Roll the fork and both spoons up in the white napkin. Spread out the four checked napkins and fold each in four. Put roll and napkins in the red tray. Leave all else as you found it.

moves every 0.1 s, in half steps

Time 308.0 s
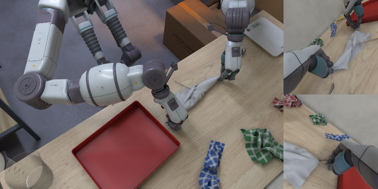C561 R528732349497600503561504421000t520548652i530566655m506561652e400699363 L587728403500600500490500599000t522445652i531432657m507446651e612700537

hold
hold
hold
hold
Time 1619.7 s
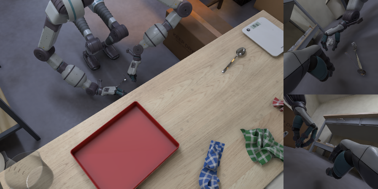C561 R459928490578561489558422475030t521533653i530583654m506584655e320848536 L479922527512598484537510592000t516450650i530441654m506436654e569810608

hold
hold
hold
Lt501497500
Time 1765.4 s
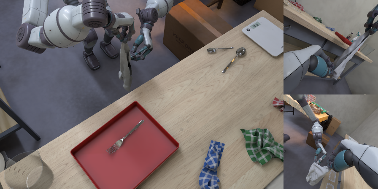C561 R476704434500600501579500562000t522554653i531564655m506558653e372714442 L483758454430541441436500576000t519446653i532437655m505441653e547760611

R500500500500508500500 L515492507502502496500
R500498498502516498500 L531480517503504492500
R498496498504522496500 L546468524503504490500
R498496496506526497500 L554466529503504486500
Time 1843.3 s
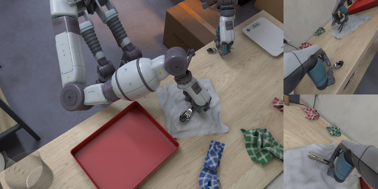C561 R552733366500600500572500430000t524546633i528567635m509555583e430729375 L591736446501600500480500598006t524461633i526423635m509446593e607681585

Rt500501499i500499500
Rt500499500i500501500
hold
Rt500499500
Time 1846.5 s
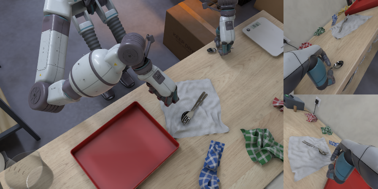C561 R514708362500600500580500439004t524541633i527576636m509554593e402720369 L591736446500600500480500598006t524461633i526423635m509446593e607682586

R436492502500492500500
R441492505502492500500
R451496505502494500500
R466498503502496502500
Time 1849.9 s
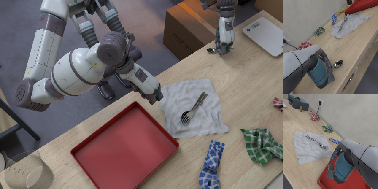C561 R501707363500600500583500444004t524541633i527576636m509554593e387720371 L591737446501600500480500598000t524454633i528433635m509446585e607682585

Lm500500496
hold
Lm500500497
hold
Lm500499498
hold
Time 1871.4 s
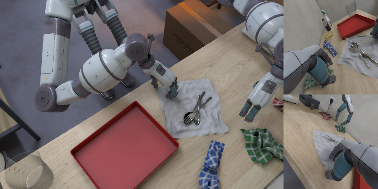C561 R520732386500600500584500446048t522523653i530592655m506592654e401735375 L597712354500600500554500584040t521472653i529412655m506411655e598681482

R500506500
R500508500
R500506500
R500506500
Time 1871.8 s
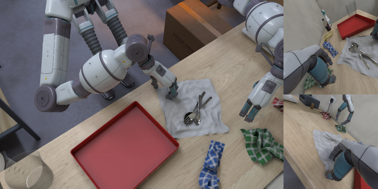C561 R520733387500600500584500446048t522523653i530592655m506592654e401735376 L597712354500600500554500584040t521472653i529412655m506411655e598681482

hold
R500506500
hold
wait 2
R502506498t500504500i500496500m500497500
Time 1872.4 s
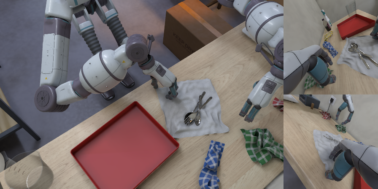C561 R520733387500600500584500446048t522524653i530592655m506592654e401735376 L597712354500600500554500584040t521472653i529412655m506411655e598681482

Rt500505500i500495500m500495500
R502506498i500495500
R504506496t500506500i500495500m500495500
Rt500506500i500495500m500495500
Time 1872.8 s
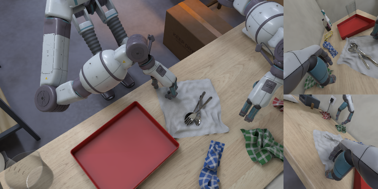C561 R520733386500600500584500446042t521525654i530588655m506587654e401735376 L597711354500600500554500584040t521472653i529412655m506411655e598681482

R504508496t500506500i500495500m500495500
R504508496t500507499i500495500m500495500
R504506496t500508499i500495500m500495500
R504506496i500495500m500495500
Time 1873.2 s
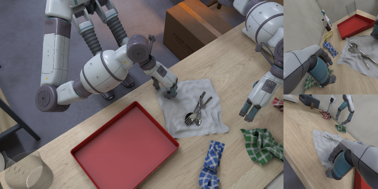C561 R521733386500600500584501446033t521528654i530581655m506581654e402735376 L597711354500600500554500584040t521472653i529412655m506411655e598681482

R504506498t500505500i500495500m500495500
R502506498t500505500i500495500m499495500
R502506498t500505500i500494500m499495500
R504508496t500506500i500494500m500495500
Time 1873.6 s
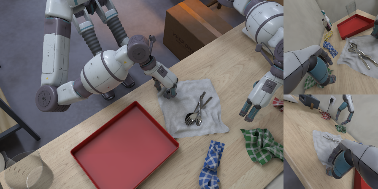C561 R521733386500600500584500446021t521533654i530574655m505574654e402735376 L597711354500600500554500584040t521472653i529412655m506411655e598681482

Rt500507500i500494500m500495500
R504506498t500508500i500494500m500495500
Rt500510499i500494500m500495500
Rt500510499i500493500m500495500
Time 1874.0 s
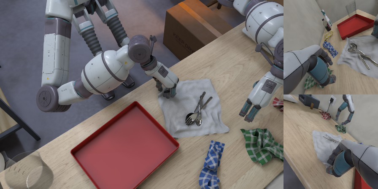C561 R522733385500600500584500446011t521537654i530568655m506568655e403735376 L597711354500600500554500584040t521472653i529412655m506411655e598681482

R500508498t500509499i500493499m500495500
Rt500508499m500495500
Rt500508499m500496500
Rt500508499
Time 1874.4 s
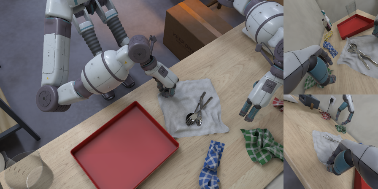C561 R522733385500600500584500446000t521543654i530563655m505563655e403735376 L597711354500600500554500584040t521472653i529412655m506411655e598681482

Rt501511497i500493498m501496498
Rt502524492i499485494m501492496
Rt504535485i498477489m501488493
R502504498t504538483i498475488m501487492
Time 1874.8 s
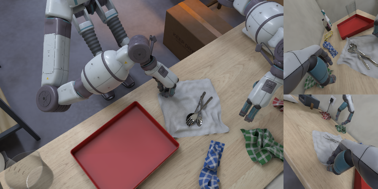C561 R522733385500600500584500446000t521544654i530562655m505562655e403735376 L597711354500600500554500584040t521472653i529412655m506411655e598681482

R502498498m502488493
R502488498t504537484
R500478498
R500474498
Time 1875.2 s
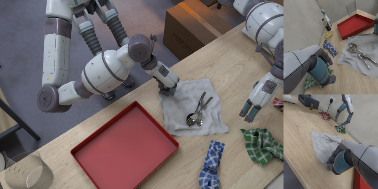C561 R522731385500600500584500446000t522545654i530563655m509559654e404734375 L597712354500600500554500584040t521472653i529412655m506411655e598681482

R502476500
R502478500 L500502500
R502484498
R500490498
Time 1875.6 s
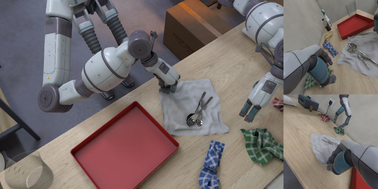C561 R523727385500600500584500446000t522545654i530563655m509559654e406732374 L597712354500600500554500584040t521472653i529412655m506411655e598681482

R500494500
hold
hold
L504500502
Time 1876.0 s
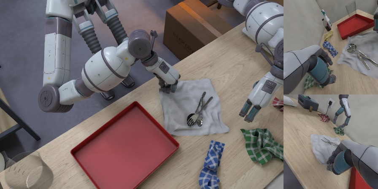C561 R523726385500600500584500446000t522545654i530563655m509559654e406732374 L597712354500600500554500584040t521472653i529412655m506411655e598681482

R504492496 L517496510
R509484495498500498500 L532494521
R513476493498498496500 L545490530
R517472492498498496500 L553490537
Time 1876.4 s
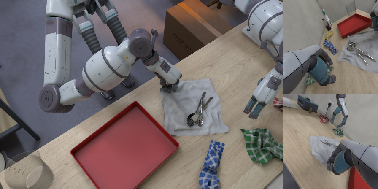C561 R524723384501600499584499446000t522545654i530563655m509559654e408731373 L602711357500600500554500584040t521472653i529412655m506411655e600681485

R519468488498500496500 L555488537
R523466486496500496500 L553492535e512488521
R526466482 L546492528
R526466484498498498500 L532492519
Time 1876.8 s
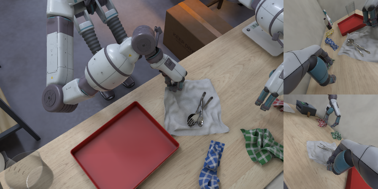C561 R529716381504600497584495446000t522545654i530563655m509559654e413727372 L614708365500600499554501584040t521472653i529412655m506411655e602679490

R528468483 L517498510
R530470481
R534468479
R536468477
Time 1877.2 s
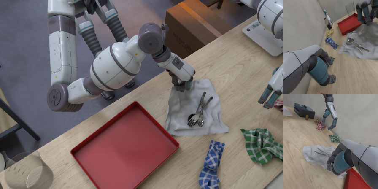C561 R534710377505600497585495447000t522545654i530563655m509559654e420723370 L616708366500600500554501584040t521472653i529412655m506411655e602679490

R540474476 L500500502
R542482476
R543488474
R543494474500500500500e530482499
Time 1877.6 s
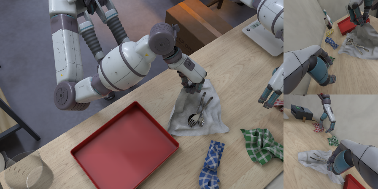C561 R544704371504600497585495447000t522545654i530563655m509559654e429719370 L616708366500600500554500584040t521472653i529412655m506411655e602679490

R543500472502500502500
R545500472502500504500
R545502474502500504500
R545500474502500504500
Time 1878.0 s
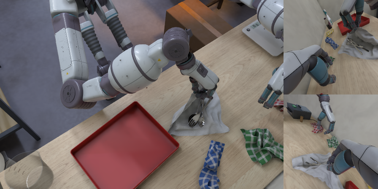C561 R552704366501600499585498447000t522545654i530563655m509559654e436715370 L616708366500600500554500584040t521472653i529412655m506411655e602679490

R543506474504500504500
R543512474503502506500
R541522474503502508500
R540528476503500508500
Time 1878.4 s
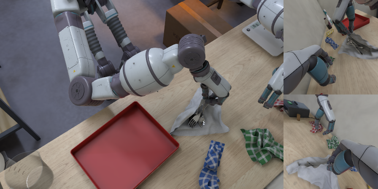C561 R562707360496600503584505447000t522545654i530563655m509559654e445712372 L616708366500600500554500584040t521472653i529412655m506411655e602679490

R538532477503500506500
R536534479505500507500
R532540479505500509500
R532546481505500509500
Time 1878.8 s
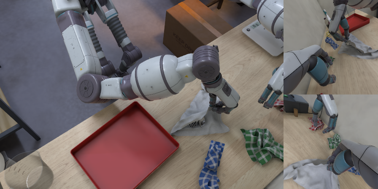C561 R569714356489599507584513447000t522545654i530563655m509559654e453711374 L616708366500600500554500584040t521472653i529412655m506411655e602679490

R532550481503500508500
R530550485503500506500
R521544486503500506500e517498508
R515536491
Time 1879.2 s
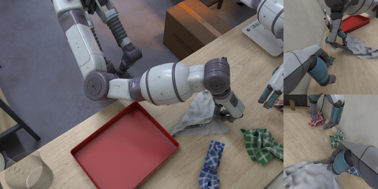C561 R574723353484598510583519448000t522545654i530563655m509559654e459711377 L616708366500600500554500584040t521472653i529412655m506411655e602679490

R507518495
R502506498500500500500
hold
hold
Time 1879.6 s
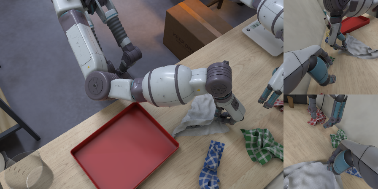C561 R576727351483598511583520448000t522545654i530563655m509559654e459711377 L616708366500600500554500584040t521472653i529412655m506411655e602679490

hold
hold
hold
hold
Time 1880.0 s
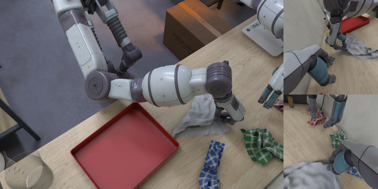C561 R576727351483598511583520448000t522545654i530563655m509559654e459711377 L616708366500600500554500584040t521472653i529412655m506411655e602679490

hold
hold
hold
hold
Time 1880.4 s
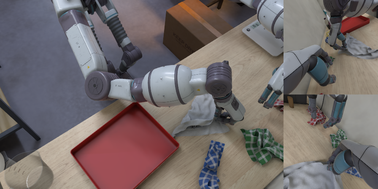C561 R576727351483598511583520448000t522545654i530563655m509559654e459711377 L616708366500600500554500584040t521472653i529412655m506411655e602679490

hold
hold
hold
hold
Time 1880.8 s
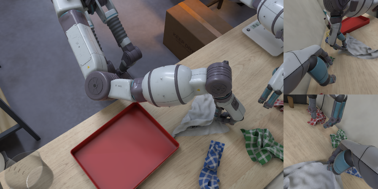C561 R576727351483598511583520448000t522545654i530563655m509559654e459711377 L616708366500600500554500584040t521472653i529412655m506411655e602679490

R498504502498500496500
R496506502495500491500
R496508502493500489500
R496508502493500487500
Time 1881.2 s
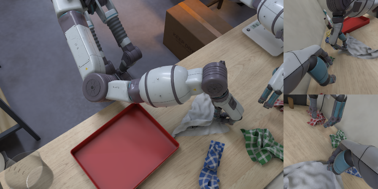C561 R575728351488599508584515447000t522545654i530563655m509559654e456714376 L616708366500600500554500584040t521472653i529412655m506411655e602679490

R496508502493500489500
R494508499495500491500
R498502502497500494500
hold
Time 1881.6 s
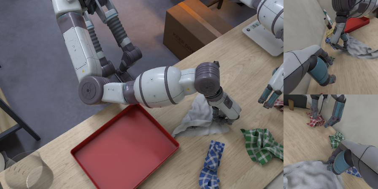C561 R575729352494600503584507447000t522545654i530563655m509559654e451718376 L616708366500600500554500584040t521472653i529412655m506411655e602679490

hold
hold
hold
Rt503532486i498479490m498492495
Rt501516494i499494497m498503499
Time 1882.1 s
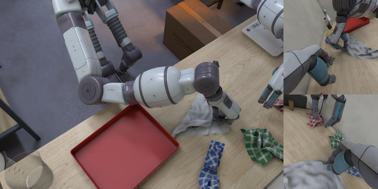C561 R575729352494600503584507447000t522545654i531563655m508559653e451718376 L616708366500600500554500584040t521472653i529412655m506411655e602679490

Rt500496498i499513500m498518501
Rt499489500i499517501m499516501
Rt500485501i500521501m499518501
Rt500491501i500510499
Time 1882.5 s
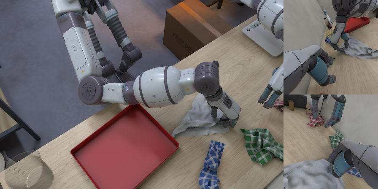C561 R575729352494600503584507447020t521537653i530580656m506577654e451718376 L616708366500600500554500584040t521472653i529412655m506411655e602679490

Ri500502498m500505500
Ri500498499
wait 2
Ri500499500
R500498500
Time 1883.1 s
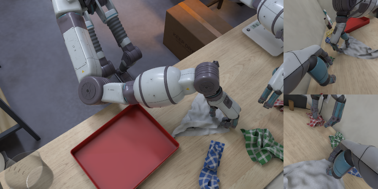C561 R575729352494600503584507447027t522534653i530582654m506582654e451718376 L616708366500600500554500584040t521472653i529412655m506411655e602679490

R500490500
R500478500498500498500
R500468500498500496500
R498464500498500496500
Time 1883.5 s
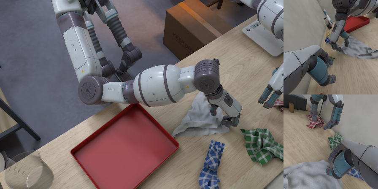C561 R575725352496600503585505447027t522534653i530581654m506582654e451717376 L616708366500600500554500584040t521472653i529412655m506411655e602679490

R494466497498500496500
R488468495498500498500
R475470488498500498500
R459468482498500498500
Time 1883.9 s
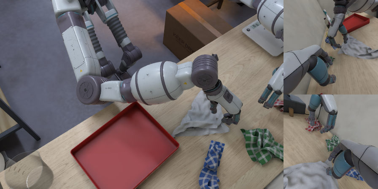C561 R572718350498600501585502447027t522534653i530581654m506582654e450714374 L616708366500600500554500584040t521472653i529412655m506411655e602679490

R444470475498500498500
R435470470e444490481
R427474467
R423474467500500498500
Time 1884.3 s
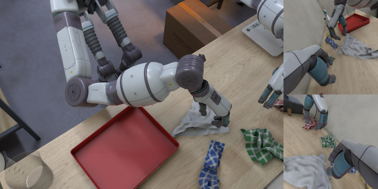C561 R559712345500600500585500447027t522534653i530581654m506582654e438713370 L616708366500600500554501584040t521472653i529412655m506411655e602679490

R423480467
R427482469
R432486472
R436490474
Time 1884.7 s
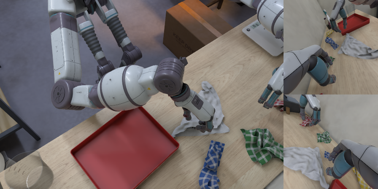C561 R544708338501600500585499447027t522534653i530581654m506582654e426714368 L616708366500600500554500584040t521472653i529412655m506411655e602679490

R434492474
R432494476e440496492
R430494475
R432494476
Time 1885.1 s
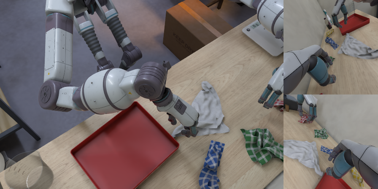C561 R529706333501600500585499447027t522534653i530581654m506582654e413714367 L616708366500600500554500584040t521472653i529412655m506411655e602679490

R438496478
R446496481
R457498486
R467498489
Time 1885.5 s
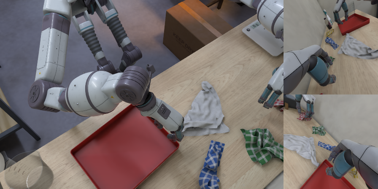C561 R518706329501600500585499447027t522534653i530581654m506582654e404714367 L616708366500600500554500584040t521472653i529412655m506411655e602679490

R482500494
hold
hold
hold
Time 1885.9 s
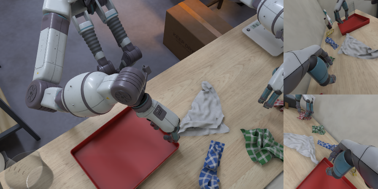C561 R516706328500600500585500447027t522534653i530581654m506582654e402714367 L616708366500600500554500584040t521472653i529412655m506411655e602679490

L492502495
L481504488
L473506483
L470508481
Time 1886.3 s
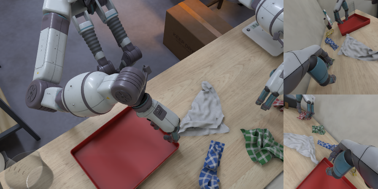C561 R516706328500600500585500447027t522534653i530581654m506582654e402714367 L613709364500600500554500584040t521472653i529412655m506411655e602680489

L464510479500498500500
L460510476
L456512476
L456514474e493502487
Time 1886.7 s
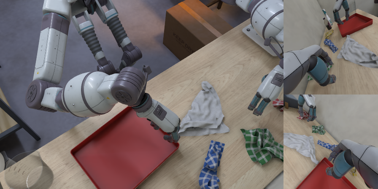C561 R516706328500600500585500447027t522534653i530581654m506582654e402714367 L605711360500600500554500584040t521472653i529412655m506411655e600682487

L456516474
L456514474
L454516474
L458518474500498500500
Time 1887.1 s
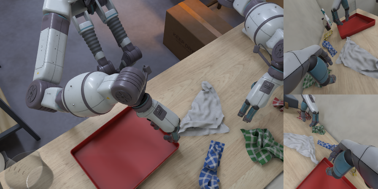C561 R516706328500600500585500447027t522534653i530581654m506582654e402714367 L596714354500600500554500584040t521472653i529412655m506411655e598683483

L460520476
L462520476
L462524476e489506485
L462526476
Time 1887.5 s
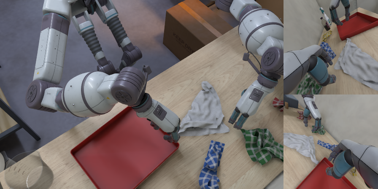C561 R516706328500600500585500447027t522534653i530581654m506582654e402714367 L587719349500600500553500585040t521472653i529412655m506411655e596685479

L466524479
L473520483
L487512491
hold
